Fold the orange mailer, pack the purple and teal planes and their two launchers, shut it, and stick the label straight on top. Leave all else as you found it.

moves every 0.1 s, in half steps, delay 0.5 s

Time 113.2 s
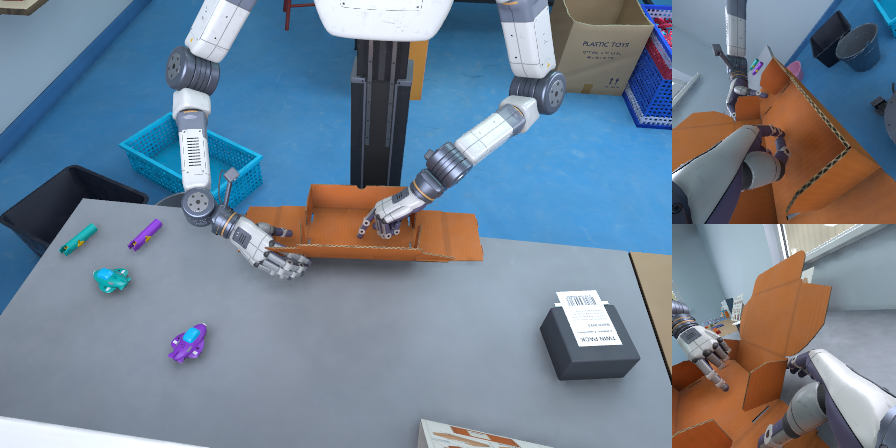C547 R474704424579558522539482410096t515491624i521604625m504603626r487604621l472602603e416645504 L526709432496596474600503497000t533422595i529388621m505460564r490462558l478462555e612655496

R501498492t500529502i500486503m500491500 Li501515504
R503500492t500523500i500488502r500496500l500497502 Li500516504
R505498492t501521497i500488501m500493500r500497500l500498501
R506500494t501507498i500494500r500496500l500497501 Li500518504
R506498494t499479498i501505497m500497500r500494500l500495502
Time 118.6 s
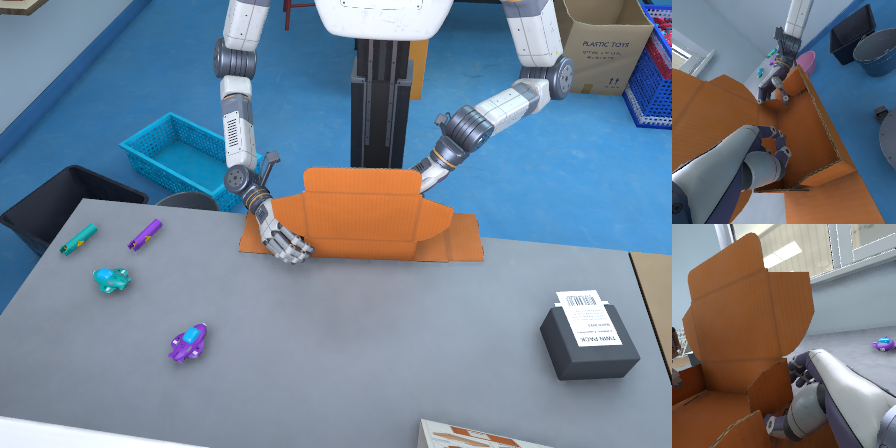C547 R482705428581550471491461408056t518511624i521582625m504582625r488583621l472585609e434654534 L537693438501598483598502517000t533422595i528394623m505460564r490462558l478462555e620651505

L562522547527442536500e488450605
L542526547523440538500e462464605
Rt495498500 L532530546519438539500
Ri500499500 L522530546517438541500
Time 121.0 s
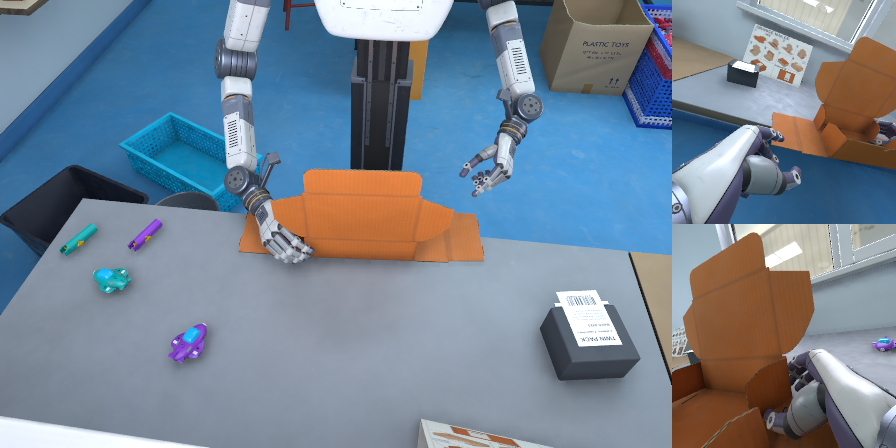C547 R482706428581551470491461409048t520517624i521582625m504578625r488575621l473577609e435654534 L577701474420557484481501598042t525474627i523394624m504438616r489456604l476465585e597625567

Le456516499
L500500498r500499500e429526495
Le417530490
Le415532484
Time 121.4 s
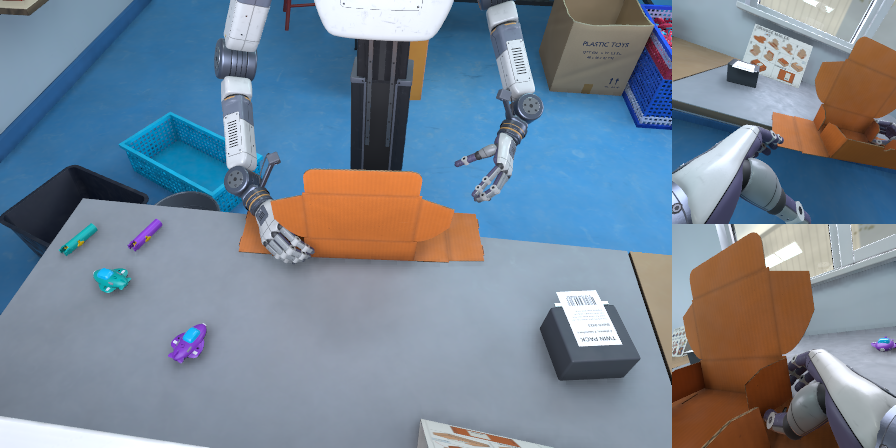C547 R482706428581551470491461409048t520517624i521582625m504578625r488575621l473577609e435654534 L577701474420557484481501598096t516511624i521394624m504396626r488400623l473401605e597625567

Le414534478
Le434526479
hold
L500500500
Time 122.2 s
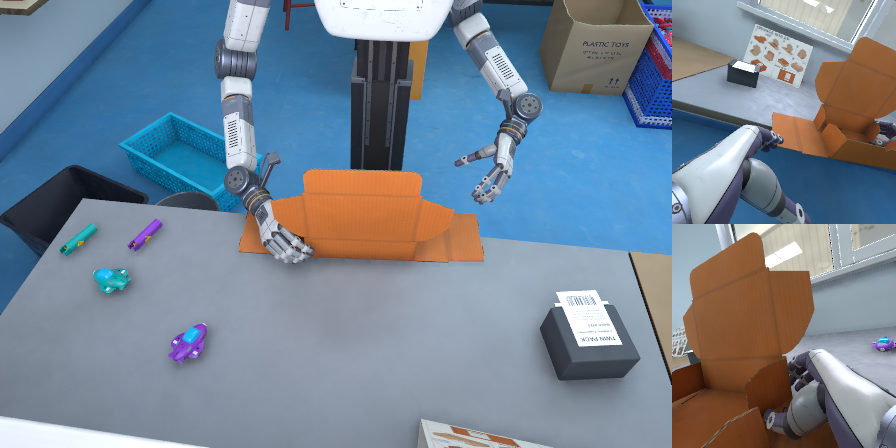C547 R482706428581551470491461409048t520517624i521582625m504578625r488575621l473577609e435654534 L577701474420557484480501598096t515512623i521395624m504394625r488393621l472395602e575633563

L502532498t500495501i500504501m500505500r500505500l500503502e530506494
L504544496t500491502i500502500m500501500e540510493
L504544496t500495501i500504500m500505500r500504500e541510491
L504544498t500494502i500504501m500502500r500503500l501503502e541510489
L502544496t500488502i500508502m500505500r500505500l501504502e539510487
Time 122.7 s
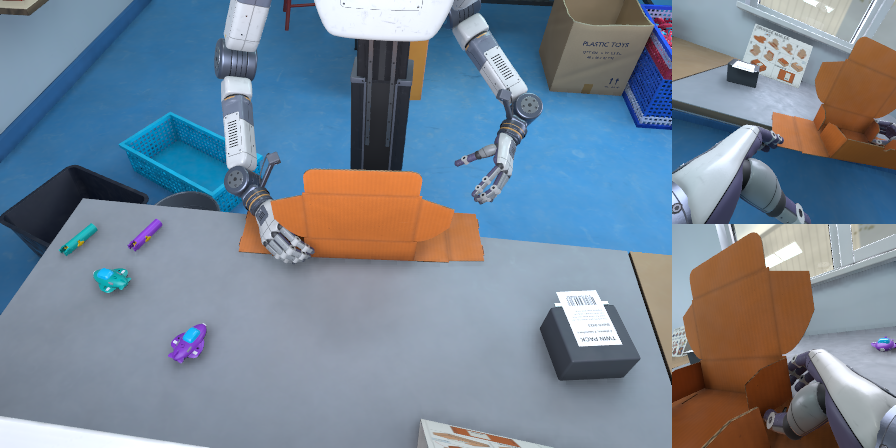C547 R482706428581551470491461409048t520517624i521582625m504578625r488575621l473577609e435654534 L577701474420557484481501598096t515512623i521395624m504394625r488393621l472395602e574634563

L501546488t500499499i500503500m500504500e539514481
L496544474l500502501e540520475
L488532453t499505499e548520470
L483514437t500489501i500506501m500505500e556516470
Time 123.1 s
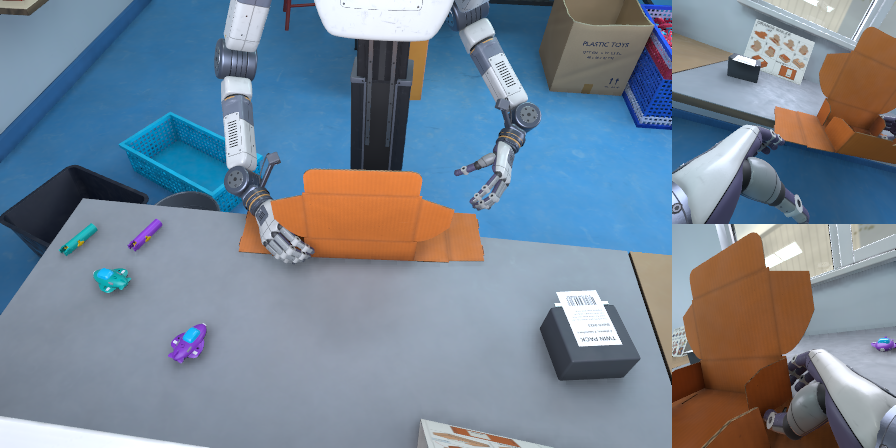C547 R482706428581551470491461409048t520517624i521582625m504578625r488575621l473577609e435654534 L578708473419557484481501598092t515505625i521399625m504397625r488398621l472398604e580635561

L484480451t499500500i501500500m500501500e565492489
L492448479498502498500t500503499i500499500e569466513
L498428496494506498500m500498500e556456524
L500424496486512499500e536466519
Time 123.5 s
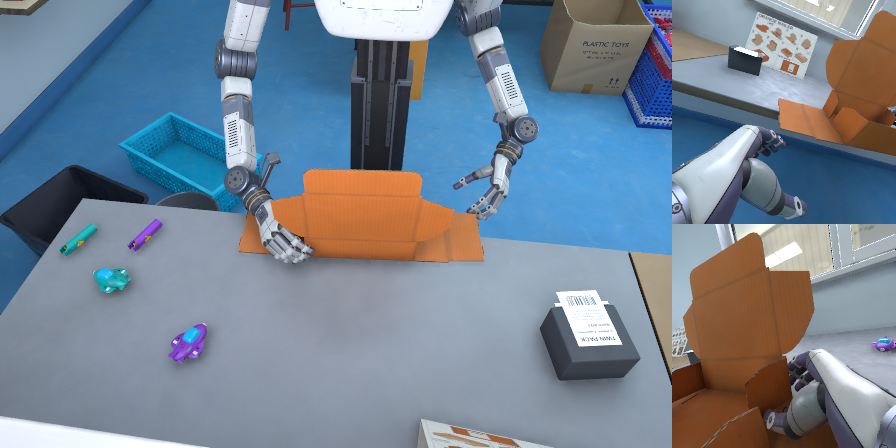C547 R482706428581551470491461409048t520517624i521582625m504578625r488575621l473577609e435654534 L578717471419557484481501598082t516501625i521404626m504403625r488403621l473402606e588638558

L497430490476522498500i500499499
L495438486466530497500
L493448483462536497500
L491458481460538497500
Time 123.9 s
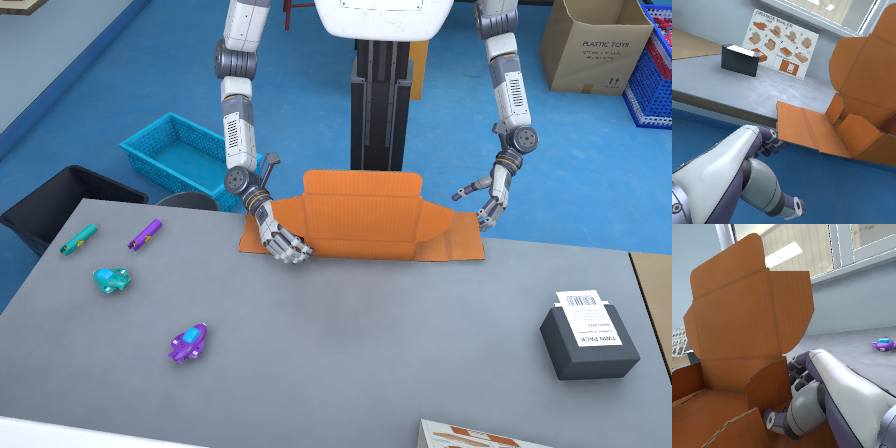C547 R482706428581551470491461408049t520517624i521582625m504578625r488575621l473577609e435654534 L575715462420557484481501598079t515500625i521405626m504405625r488403621l472403606e600637555

L490466477460538495500i501499500
L488474475460536495500
L486478473460538495500
L484482471460538497500i501498500
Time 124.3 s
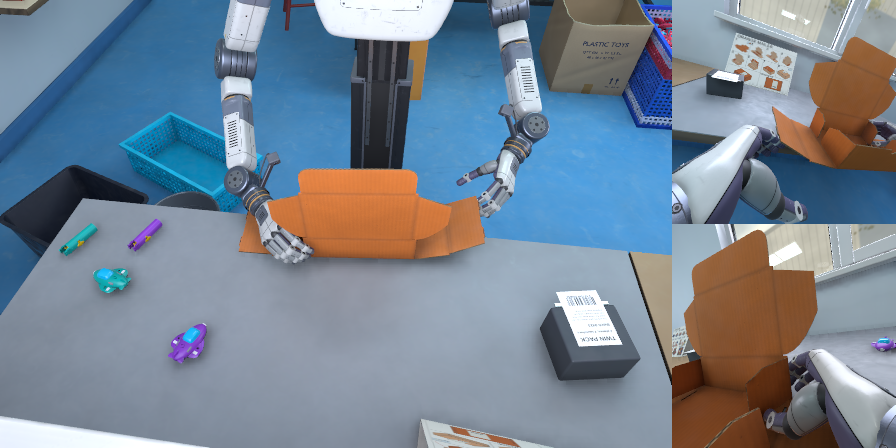C547 R482706428581551470491461409048t521517624i521582625m504578625r488575621l473577609e435654534 L575701461419557486494515599083t515503624i520404625m504404625r488403621l472403606e605633557

L482484471462538497500
L480484471462538495500
L476484470460538495500
L473484466460538495500i500498500
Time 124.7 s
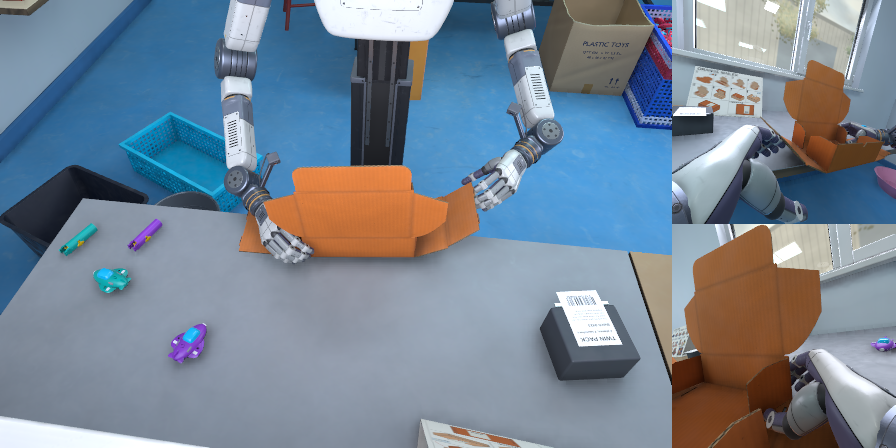C547 R482706428581551470491461409048t521517624i521582625m504578625r488575621l473577609e435654534 L573694457418557491519540590083t515503624i521404625m504404625r488403621l472403606e608638551

L469486466460538495500e519524428
L467486466462536495500e518522426
L461486467462536495500
L455486467462536495500
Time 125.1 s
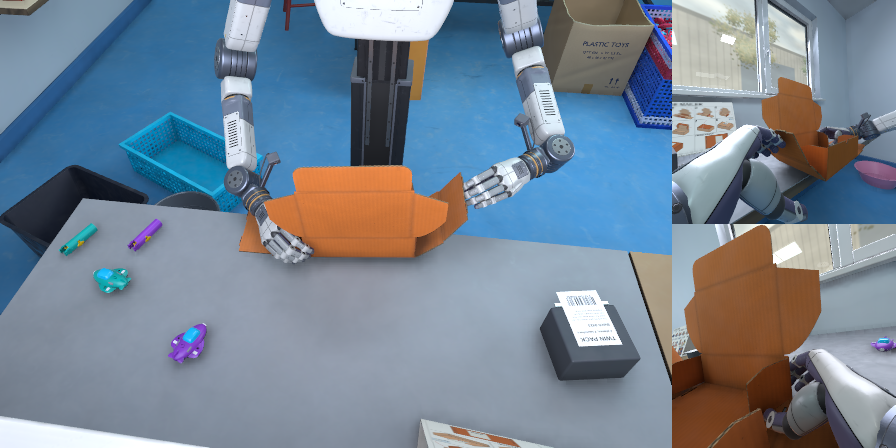C547 R482706428581551470491461409048t521517624i521582625m504578625r488575621l473577609e435654534 L569691452418558497540561568083t515503624i521404625m504404625r488403621l472403606e612644540

L446488472462536495500
L436492475464534497500
L429500485476524498500
L427510494488512499500
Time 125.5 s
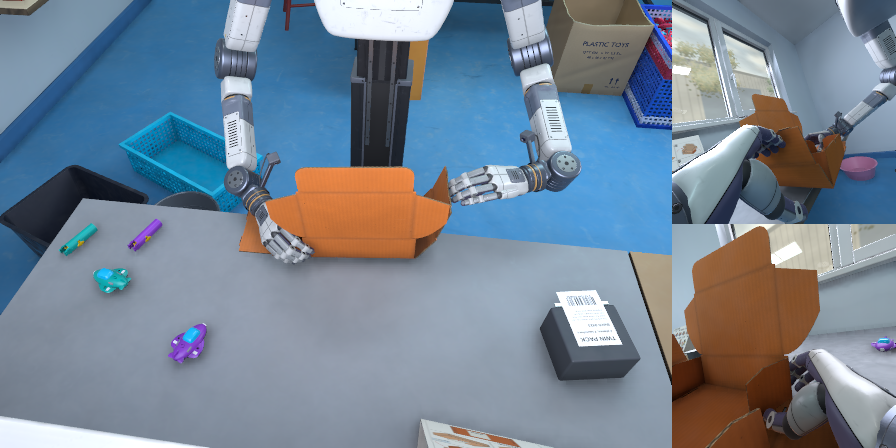C547 R482706428581551470491461409048t521517624i521582625m504578625r488575621l473577609e435654534 L564688446420560501556574537083t515503624i521404626m504404625r488403621l472403606e615649526

L430524501496504496500
L440534503499500490500
L456536503498498472500i500501500
L472530502497498456500
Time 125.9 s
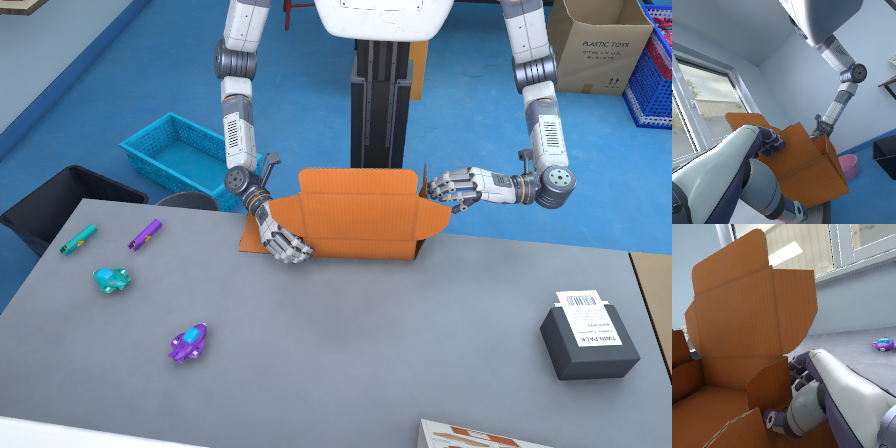C547 R482706428581551470491461408048t520517624i521582625m504578625r488575621l473577609e435654534 L554686441423563504563577503084t515503624i521404626m504404625r488403621l472403606e614653513

L486524501496500446500m500499501
L492520501496500446500t500499500i500501500m500501501r500503500l500502501
L494514500497500460500t500493501i500503501m500503501
L492510501498498476500t500486501i499508501m500506500r500505500l500504502
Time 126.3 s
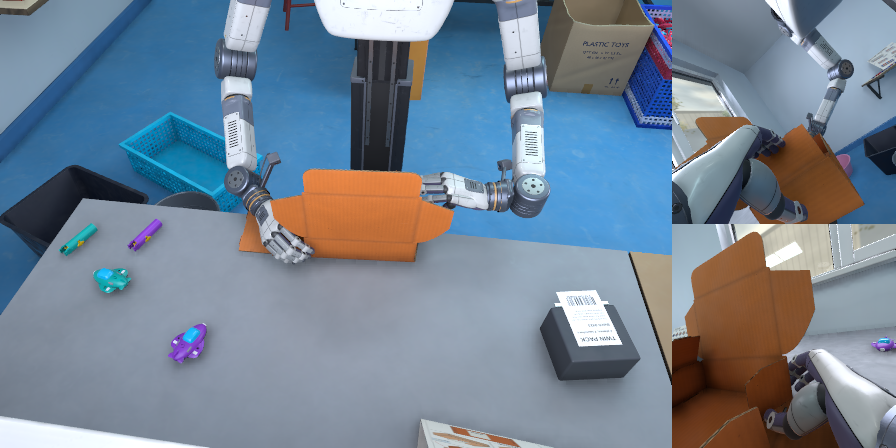C547 R482706428581551470491461409048t520517624i521582625m504578625r488575621l473577609e435654534 L541689440425566505565575495084t515503624i521402625m504405625r488403621l472403606e608656509

L492508501499500486500t500489501i499506501m500504500r500504500l500504502
L490508499499500488500t500497500i500503500r500504500l500504502
L492508499499500488500t500500499i500503500m500503500r500505500l500504501
L490508499499500488500
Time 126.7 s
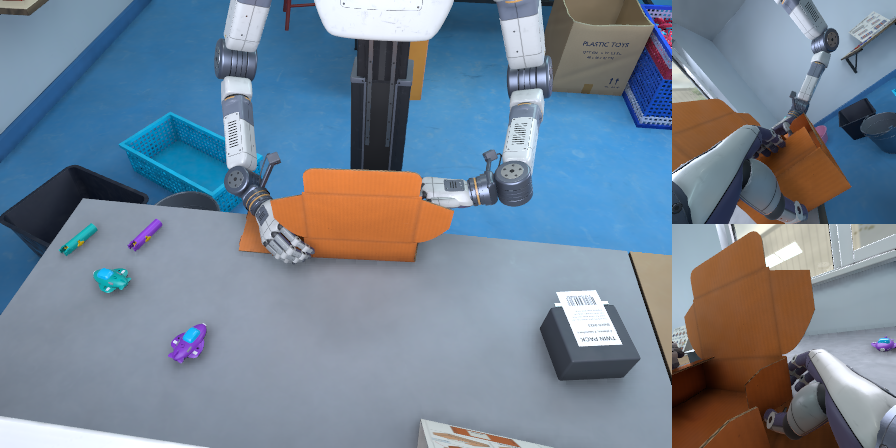C547 R482706428581551470491461409048t520517624i521582625m504578625r488575621l473577609e435654534 L538695441449586503586551494084t515503624i521403625m504403625r488404621l472403606e612655508

L492510499499500486500t500498500i500503500m500503500r500503500l500502500
L494514500499500484500t500497500i500504500m500504500r500504500l500503500
L498516500499500482500t500496500i500504500m500504500l500503500
L500516500499500482500i500504500m500504500r500503500l500503500
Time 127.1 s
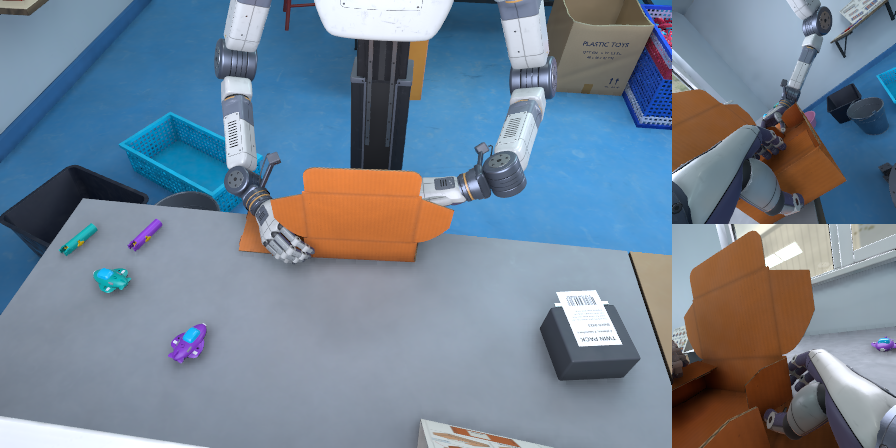C547 R482706428581551470491460409048t520517624i521582625m504578625r488575621l473577609e435654534 L537697441460592502591540494068t515491625i521409626m504408625r488409621l472408608e613655507

L500516500499500484500t500496500i500505500m500504500r500503500l500503500
L500514500499500484500t500496500i500505500m500504500r500504500l500504500
L500514500499500486500t500496500i500505500m500504500r500504500
L500512498499500486500t500496500i500505500m500504500r500504500l500504500
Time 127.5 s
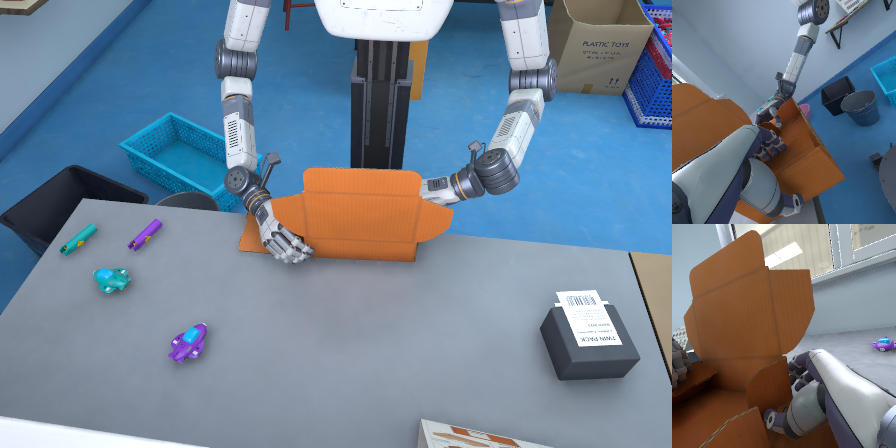C547 R482706428581551470491460409048t520517624i521582625m504578625r488575621l473577609e435654534 L536699441468595502595532494064t515490625i521411626m504411625r488414621l472412609e612655506

L502512498501500486500t500496499i500505499m500505500r500504500l500504500
L502510498501500486500t500496499i500505499m500505500r500505500l500504500
L502510500499500488500t500495499i500505500m500505500r500502500l500504500
L502508500499500488500i500504500m500504500l500504500
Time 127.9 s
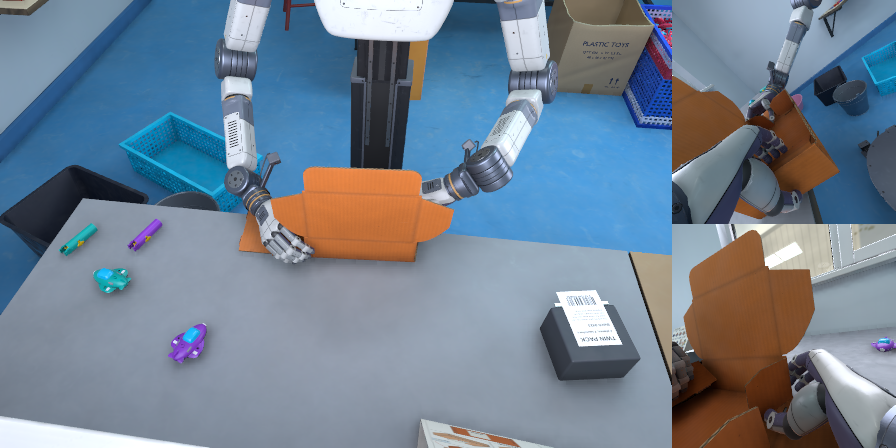C547 R482706428581551470491460409048t520517624i521582625m504578625r488575621l473577609e435654534 L536702441479598501597521493055t515486625i521416626m504416625r488418621l472417609e612655504

L502508500499500486500t500496500i500504500m500504500l500504500
L504508498499500486500t500497500i500504500m500504500l500503500
L504508500499500486500t500497500i500504500l500503500
L504508500499500486500t500497500i500504500m500504500l500503500
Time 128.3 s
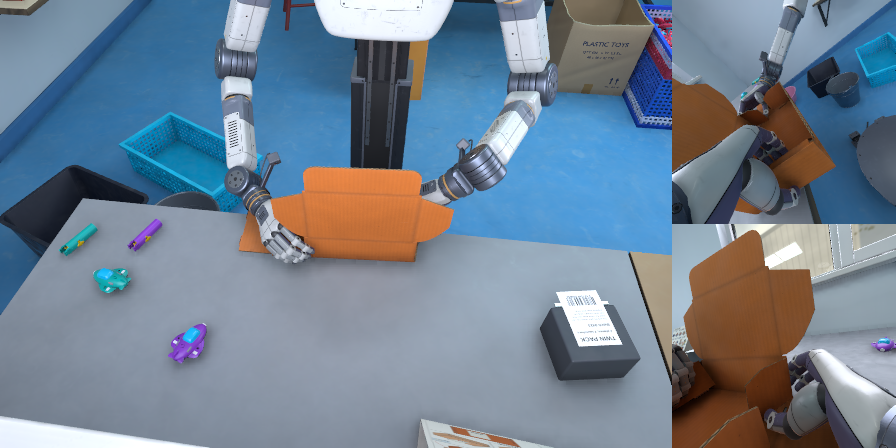C547 R482706428581551470491460409048t520517624i521582625m504578625r488575621l473577609e435654534 L537703441487599501599513493046t515481624i521421625m504420625r488422621l472421609e611656502

L506506500500500498500t500497500i500504500l500503500
L508504497501500514500t500496499i500504499m500504499r500501500l500503500
L510502497502500524500t500495499i500505499m500504499l500503500
L508500499502500528500t500494499i500505499m500504499
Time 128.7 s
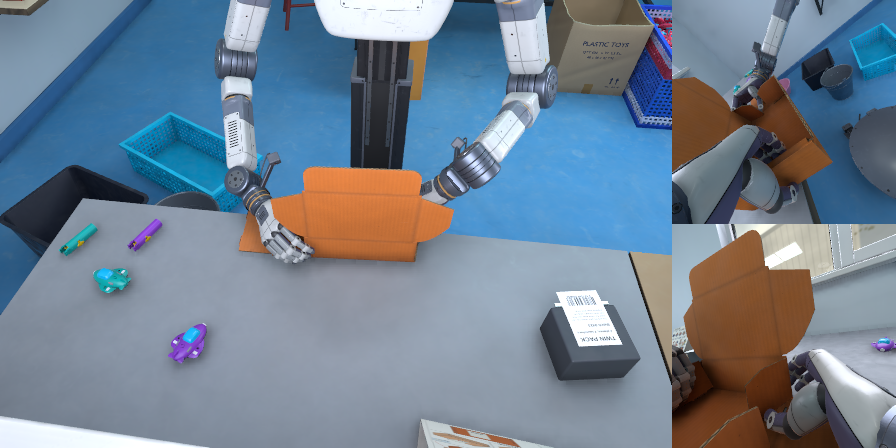C547 R482706428581551470491460409048t520517624i521582625m504578625r488575621l473577609e435654534 L538705441496600500600504493035t515476624i521425625m504425625r488424621l472427609e611656501

L508500499502500528500t500495499i500505499r500501500
L506500500502500528500t501494499i500505500m500504500l501501500
L504500500502500520500t501493498i500506499m500505499r500501500l501502500
L502500500500500506500t501492498i500506499r500501500
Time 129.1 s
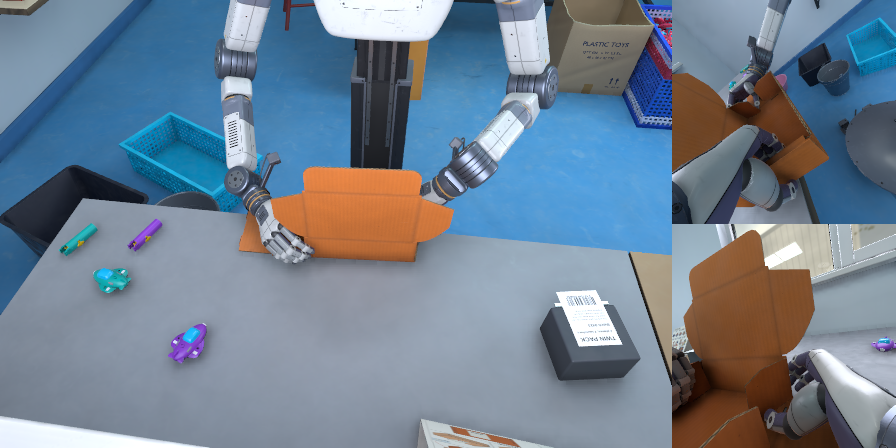C547 R482706428581551470491460409048t520517624i521582625m504578625r488575621l473577609e435654534 L538706441498600500600502493029t515473624i521429625m504428625r488424621l472430609e611656501

L498500500499500484500t501490498i500507499m500505499r500502500l500501500e494502496
L494500498497500466500t501490497i500507498
L494504498497500460500t501489497i500508498m500506499r500502500l500501500
L496506498497498462500t501486496i500509498r500502500
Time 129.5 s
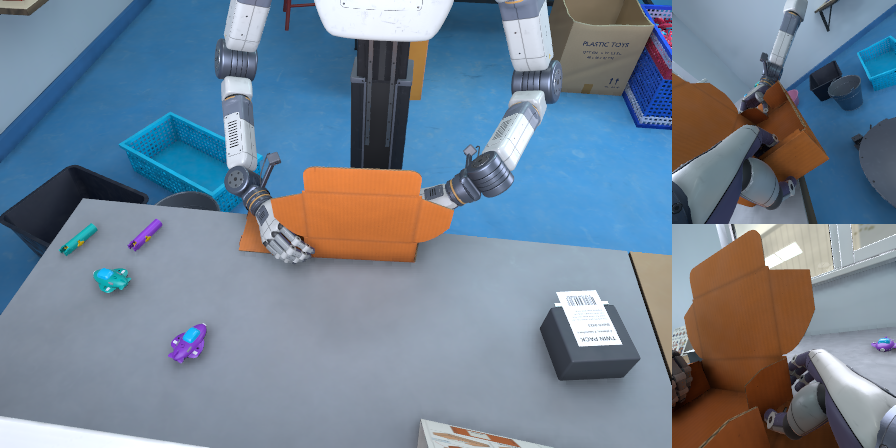C547 R482706428581551470491460409048t520517624i521582625m504578625r488575621l473577609e435654534 L539706440480598501598520493021t515468623i521432625m504431625r488425621l472432609e614654504

L500508498498498476500t501485495r500502500
Lt501483494i499509498m501506499r500502500l500501500
Lt501482494r500502500
Lt502481493i499510498r500502500
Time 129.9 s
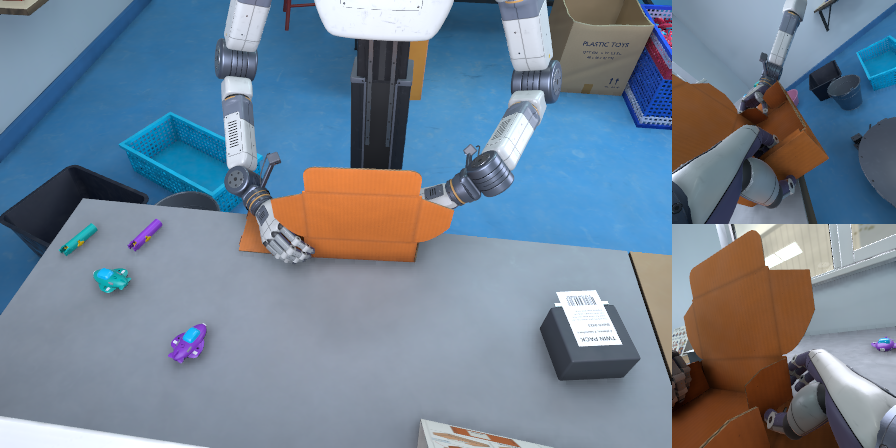C547 R482706428581551470491460409048t520517624i521582625m504578625r488575621l473577609e435654534 L539706441486599501599514493018t516467623i521434625m504433625r488427621l472433609e613655503

Lt502480492i499511497m500506498r500502500l500501500
hold
Lt502478491i500512496m500507498r500503500l500501500
hold
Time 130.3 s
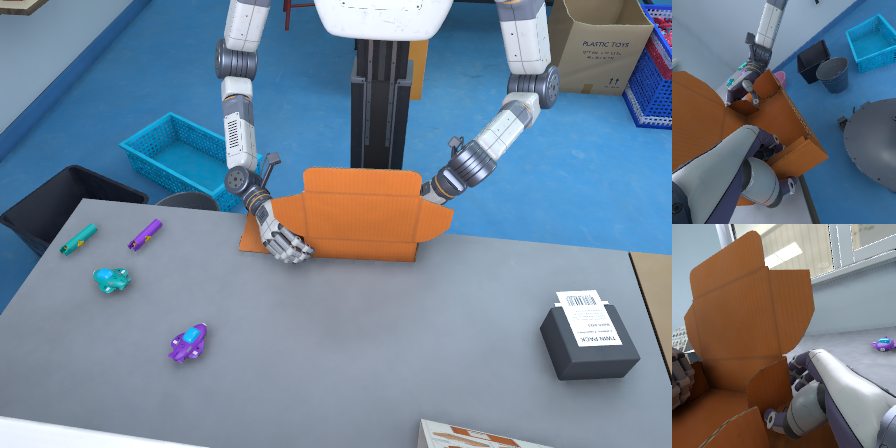C547 R482706428581551470491460409048t520517624i521582625m504578625r488575621l473577609e435654534 L539706440502600499600498494018t516468623i521435625m504434625r488429621l472434609e611656500

Lt502477491r500503499l500501500
L500504500t501481493i499509498m500505499r500502499
L496504500t501487495i499506499m500503500r500501500
L494494500500500496500t500491497i499504500m500502500
